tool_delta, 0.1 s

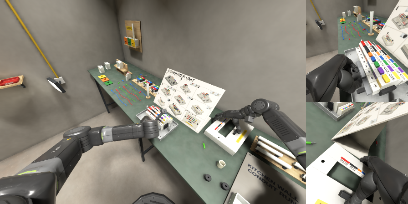R 455 531 392, 10 99 -12, -60 16 78, 96, tips 16 -22 118, 21 114 119, 4 114 122, -13 113 119, -28 104 102. L -4 543 415, 35 88 32, 67 0 -74, 8, tips 13 -31 122, 15 -65 124, 7 -43 68, -10 -40 60, -21 -40 54. Base. Head 10 39. Camera 575, 0 64 76, 100 0 0

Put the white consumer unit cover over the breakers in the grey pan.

R499500500500500500500t496511503i500489504m501489502r501491503l500500500 L503501500499501501503t502504501i500498501m500500497r500500498l500499498 B500500500 E500500
